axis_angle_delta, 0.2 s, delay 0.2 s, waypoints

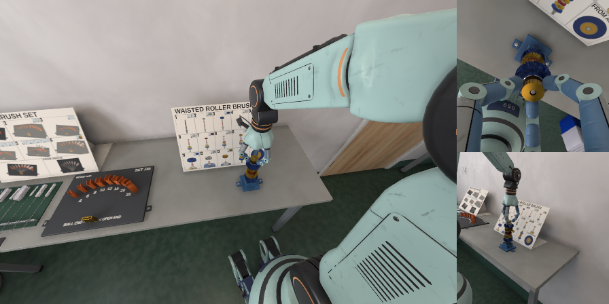R 340 -29 188, -1 0 -100, -17 -99 0, 29, tips 0 -23 146, 20 11 146, -20 11 146. Base. Camera 50 183 634, 60 -22 -77, -35 -94 0

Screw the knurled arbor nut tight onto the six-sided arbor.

position: 0.0 0.0 0.0; rotation: 0.00 0.01 1.00 50.1; gripper: 2.9; thumb: 0.0 0.0 0.0; index: -0.1 0.0 0.0; middle: 0.1 0.0 0.0
base: 0.0 0.0 0.0
